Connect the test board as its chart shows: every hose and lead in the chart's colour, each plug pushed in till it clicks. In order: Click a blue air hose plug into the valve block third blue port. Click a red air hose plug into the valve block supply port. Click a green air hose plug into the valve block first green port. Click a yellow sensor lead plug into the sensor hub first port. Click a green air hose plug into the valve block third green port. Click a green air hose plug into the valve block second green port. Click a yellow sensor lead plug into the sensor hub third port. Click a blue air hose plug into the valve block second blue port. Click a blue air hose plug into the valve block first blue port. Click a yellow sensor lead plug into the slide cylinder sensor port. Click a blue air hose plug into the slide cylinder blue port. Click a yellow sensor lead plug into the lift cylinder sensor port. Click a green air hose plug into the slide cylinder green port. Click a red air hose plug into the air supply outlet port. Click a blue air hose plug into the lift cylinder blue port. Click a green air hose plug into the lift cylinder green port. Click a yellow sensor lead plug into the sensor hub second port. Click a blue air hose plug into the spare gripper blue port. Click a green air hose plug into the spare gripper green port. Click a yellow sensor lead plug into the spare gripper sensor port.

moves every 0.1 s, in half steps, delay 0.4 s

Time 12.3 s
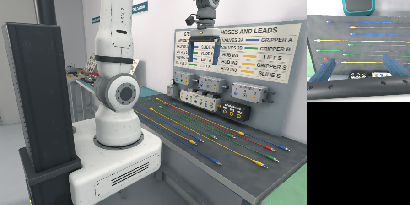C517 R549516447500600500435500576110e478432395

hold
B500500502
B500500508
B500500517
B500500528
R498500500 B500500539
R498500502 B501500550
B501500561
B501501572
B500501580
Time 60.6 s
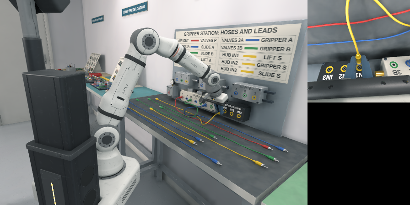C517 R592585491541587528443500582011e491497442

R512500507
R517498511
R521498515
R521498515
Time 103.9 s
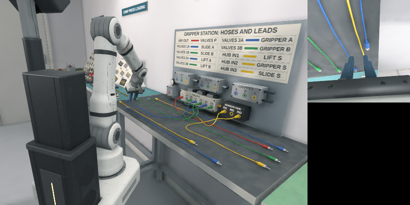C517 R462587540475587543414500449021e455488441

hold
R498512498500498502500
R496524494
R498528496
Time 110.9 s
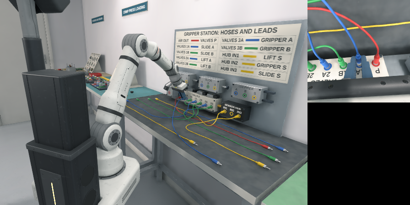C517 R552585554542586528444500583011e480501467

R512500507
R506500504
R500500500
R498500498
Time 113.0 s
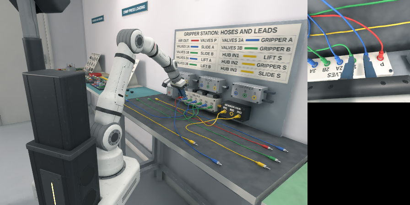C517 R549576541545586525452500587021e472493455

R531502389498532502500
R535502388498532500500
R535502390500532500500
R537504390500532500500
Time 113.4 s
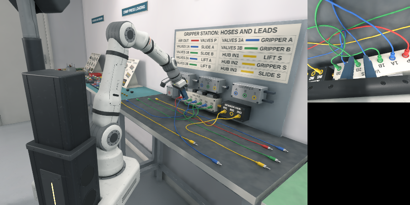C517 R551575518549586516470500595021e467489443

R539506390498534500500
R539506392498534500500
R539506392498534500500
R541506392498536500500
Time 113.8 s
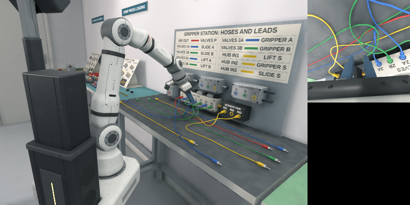C517 R558575495550586505492499600021e464488436

R543506392498536500500
R543506392500534500500
R541506392500534500500
R541508394498534500500
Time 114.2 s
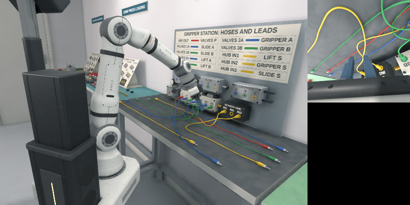C517 R566577472550586492516500599021e466488434

R541510394498534500500
R543510394498532500500
R541510394500532500500
R541512394500530500500
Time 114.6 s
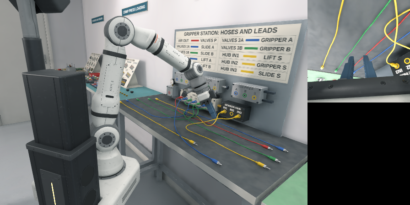C517 R574578450546587480540499591021e470489432

R541514394498530500500
R542518396498528500500
R542520398498526498500
R540526400500526498500
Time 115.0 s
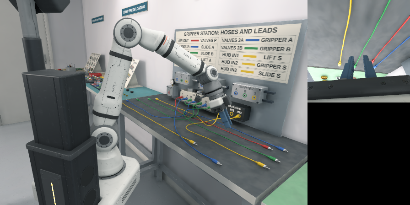C517 R583580428539587470561500580021e479491430

R536532406500524500500
R529538429500518500500
R520538453498512500500
R509524478
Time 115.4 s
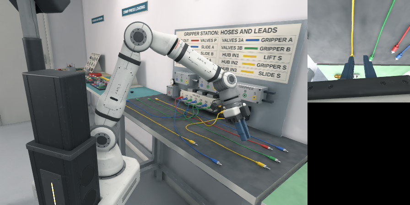C517 R591584406533587463575500566021e490495425

R504510492
hold
hold
R502514504500500498500
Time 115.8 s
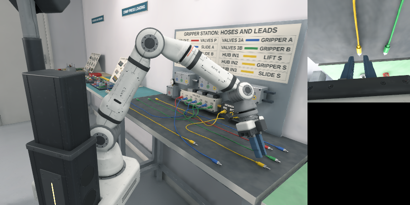C517 R596591393528587459583500556021e499499422

R504530506
R504534506
R500526502
R498512500
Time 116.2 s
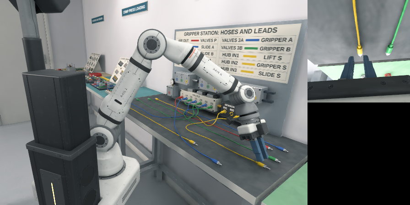C517 R597592392528587459583500556021e499499422

R500504500
hold
R500500500500500500479
hold
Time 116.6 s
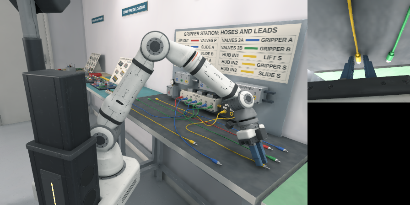C517 R597598393528587459583500556021e502500422

hold
hold
hold
hold
hold
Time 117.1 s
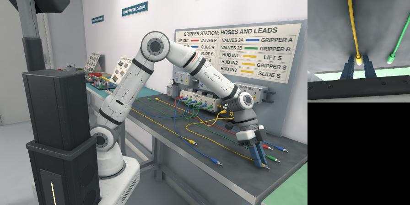C517 R597598393529586459583500556015e502501422

hold
R496478508500496500500
R493454522500492500500
R484434551500482500500
R479432573500472500500
R474436589500464500500
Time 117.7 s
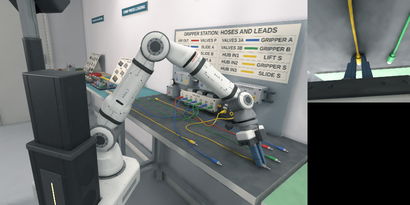C517 R597598393529587459582500557011e501500422

R470444593500462500500
R470452593500460502500
R470456593502460502500
R472460591502460502500
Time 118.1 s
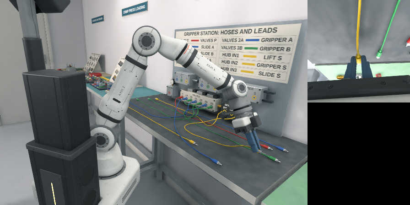C517 R593585405535586463573500569011e488494426

R472462589500460500500
R474466587500460500500
R474466587502462500500
R474466587502462500500
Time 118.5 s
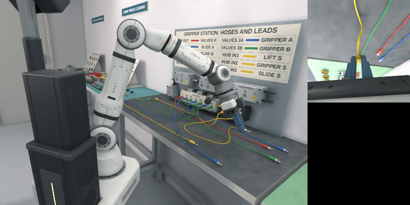C517 R587575425544586475550500587011e476490429

R474468587500460500500
R476470587500460502500
R476468589502460502500
R476468591502460500500
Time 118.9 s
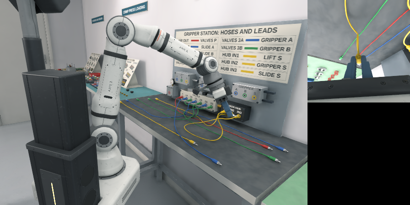C517 R581567443549586488524500597011e467488429

R476470595500460500500
R478472599500460500500
R482474603502460500500
R491478607502460502500
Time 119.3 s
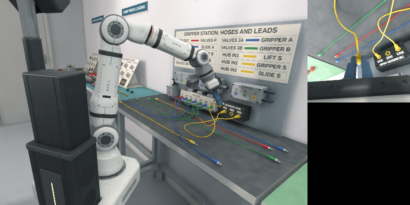C517 R576561462550587503495500600011e463487430

R503484612500462502500
R521498609500464500500
R534508597502470500500
R539514570502482500500
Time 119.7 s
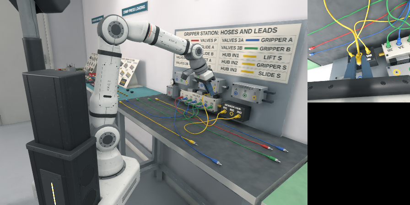C517 R571555483548586517466500594011e464488432

R536516544502492500500
R523510519
hold
hold
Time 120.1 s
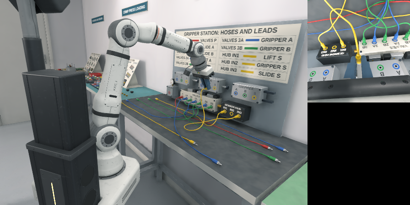C517 R576555504541587527445500583011e476491441

hold
R504498502
R506498504
R508498506
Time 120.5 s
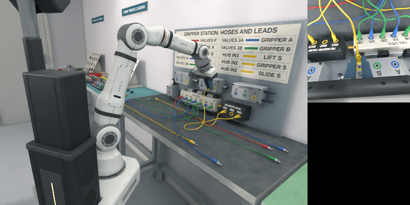C517 R580556508541587529443500582011e479492443

R508500506
R506500506
R508500506
R512498507
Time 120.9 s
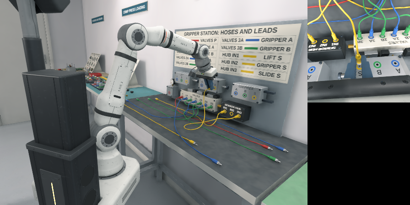C517 R581556508541587528443500582011e480493443

R517498511
R521500515
R523500515
hold
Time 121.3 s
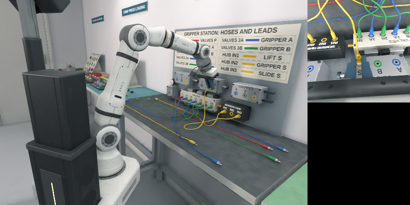C517 R582556509541587528443500582011e482494445

hold
R506500504
R500500500502500496500
hold
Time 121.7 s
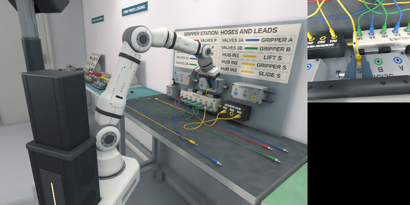C517 R584556511540588527443500582011e485495446

R498498500
hold
hold
R500498500500500500510
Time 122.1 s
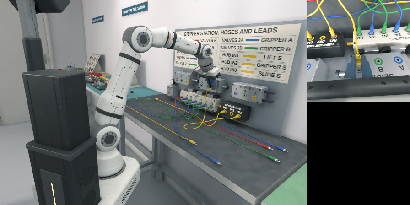C517 R584556511541587528443500582011e483494446

R500498500500500500505
hold
hold
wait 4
R500500500500500500505
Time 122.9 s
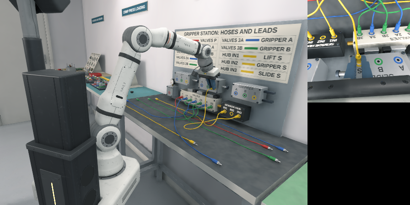C517 R584556511541587528443500582015e483494446

hold
hold
hold
R492494492
R475482479500502500500
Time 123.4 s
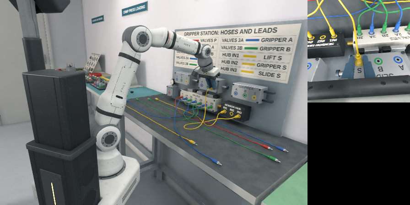C517 R584556511541587528443500582021e483494446

R456472456500508500500
R443472432500520500500
R442484412500530500500
R448498400500534500500
R457508394500536500500
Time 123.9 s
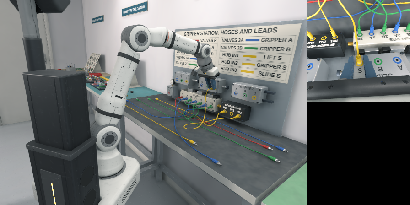C517 R581554508542587527444500583021e478492442

R467512389500538500500
R473514391498540500500
R477514393498540502500
R481514395498540502500
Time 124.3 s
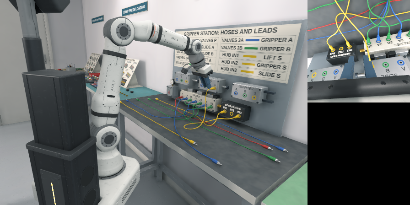C517 R569552489547586519463500593021e462487431

R483514395498540500500
R484514397498540500500
R486512399500540500500
R488514398500542500500
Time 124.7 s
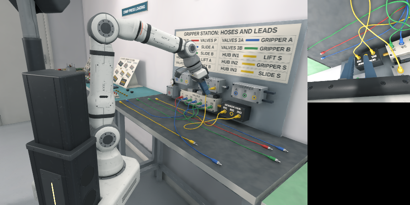C517 R564555467550586505490500600021e452487426

R486516399498542500500
R486518399498540502500
R488520396498540500500
R487526394498540500500
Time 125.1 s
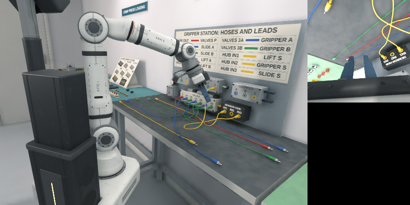C517 R560558445550586491519499598021e446487424

R487532394500540500500
R492544398500540502500
R498560406498540500500
R503580422498538500500
